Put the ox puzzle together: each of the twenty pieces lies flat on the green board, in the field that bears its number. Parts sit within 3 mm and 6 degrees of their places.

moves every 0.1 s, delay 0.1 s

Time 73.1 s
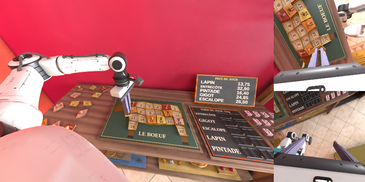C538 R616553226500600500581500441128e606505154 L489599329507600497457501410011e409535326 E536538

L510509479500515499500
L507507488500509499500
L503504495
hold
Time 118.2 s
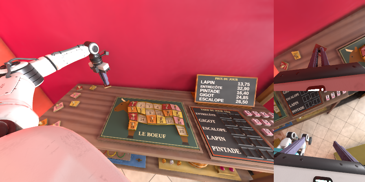C538 R616553226500600500581500441128e606505154 L442598396507598517589501455012e400540320 E536538

L543500470499532500500
L543500470499531500500e505498505
L543500471499531500500e508498507
L543501471500532500500e511499509
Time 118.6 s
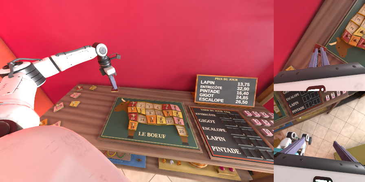C538 R616553226500600500581500441128e606506154 L463598382514599510553501415012e401540321 E536538

L543501470499532500500e514501510
L542500470499532499500e517501512
L542500471499532499500e519500513
L542500471500531500500e523500513
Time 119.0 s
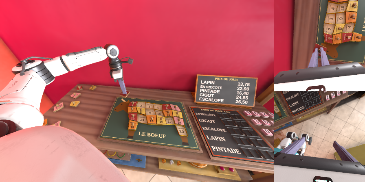C538 R616553226500600500581500441128e606506154 L481598369517599502507500400012e407540325 E536538

L543500470500531500500e526500514
L542501470500531500500e529501514
L542502471499531500500e533501514
L542506471499531500500e535501512
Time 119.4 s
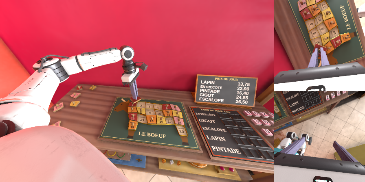C538 R616553226500600500581500441128e606505154 L500598356515599494460500408012e419540331 E536538

L541509472500531499500
L536511475500527499500
L528512480500521499500
L519510487500514500500
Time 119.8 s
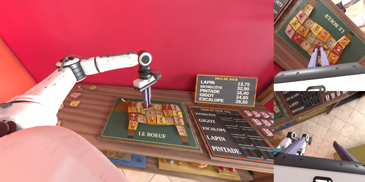C538 R616553226500600500581500441128e606505154 L517602344511599487425500434012e435541335 E536538

L511507493500508500500
L505504497
L501501499500501499500
hold
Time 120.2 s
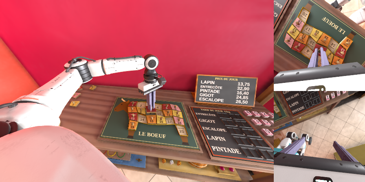C538 R616553226500600500581500441128e606506154 L521605341510599486419500442012e441543336 E536538

hold
L500505499
L499510499
L499511500
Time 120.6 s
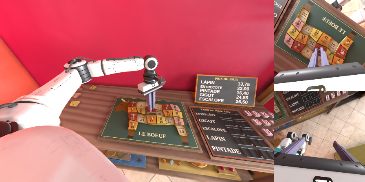C538 R616553226500600500581500441128e606506154 L521606341510599486418500442012e440543336 E536538

L499509500
L500507500
L500505500
L500503500
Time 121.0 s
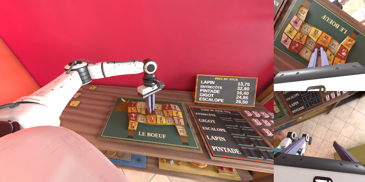C538 R616553226500600500581500441128e606506154 L521610341510599486418500442012e440545336 E536538

L500501500500500500517
hold
L500500500
hold
hold
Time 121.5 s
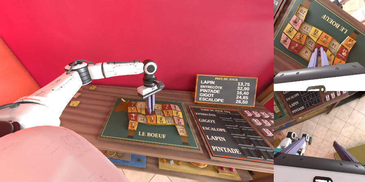C538 R616553226500600500581500441128e606506154 L520610341510599486418500442012e440545336 E536538

hold
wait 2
L500496500
L498491500
L491486499
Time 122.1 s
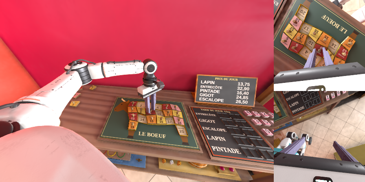C538 R616553226500600500581500441128e606506154 L520609341510599486418500442029e440545336 E536538

L482484497
L470486495501499501500e472490496
L459489493
L451494491500499501500
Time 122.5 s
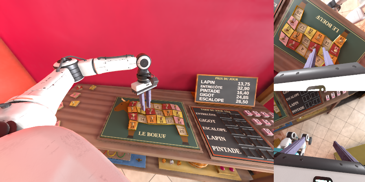C538 R616552226500600500581500441128e606505154 L510602340510599488419501442029e432541335 E536538

L447498491500499501500
L446500491500499501500
L445500491500498501500
L445500490
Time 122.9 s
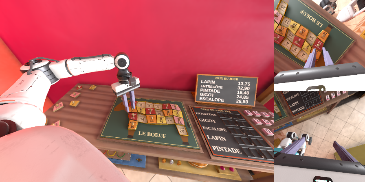C538 R616552226500600500581500441128e606505154 L488601335509599489420501440029e411541327 E536538

L445500490500499501500
L445500490501499502500
L445500491501498502500
L445500491
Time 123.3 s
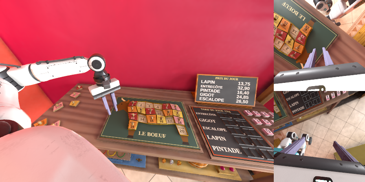C538 R616552226500600500581500441128e606505154 L463601331508599490421501438029e391540311 E536538

L445500491500499501500
L445500490500499501500
L445500490500498501500
L445500491500498502500e483499450
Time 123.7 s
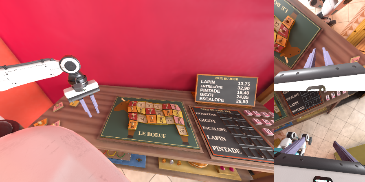C538 R616552226500600500581500441128e606505154 L439601327508599491423501436029e376538289 E536538

L445500491e487501451
L445502491501499501500e492499452
L445504491501498502500e495500456
L446506491
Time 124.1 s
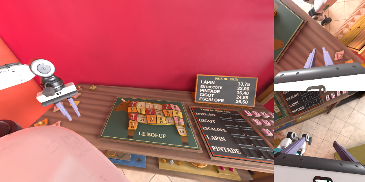C538 R616553226500600500581500441128e606505154 L415602323507599493424501435029e371538267 E536538

L447507492501499501500
L453508492501499501500
L463508493
L475507496500499501500
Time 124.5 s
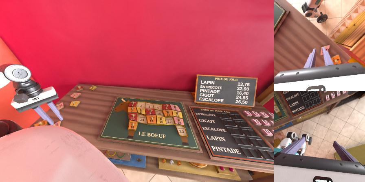C538 R616553226500600500581500441128e607506154 L396605319507600494426501433029e371538252 E536538

L485505498500499501500
hold
L499501500
L500500500e500504500
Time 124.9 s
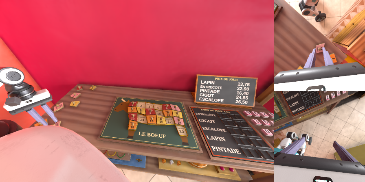C538 R616553226500600500581500441128e606506154 L388608318506600494426500433029e371538248 E536538

hold
hold
L500505499
L500510498
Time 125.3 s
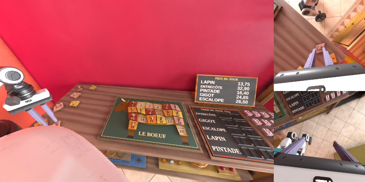C538 R616553226500600500581500441128e606505154 L388607318506600494426500433029e371538248 E536538

L500512499
L500511500
L500509500
L500505500
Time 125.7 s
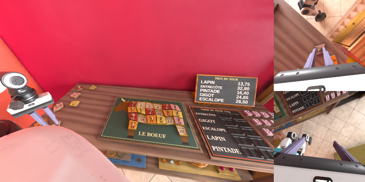C538 R616553226500600500581500441128e606505154 L388612318506600494426500433029e371539248 E536538

L500502500
hold
L500500500500500500472
hold
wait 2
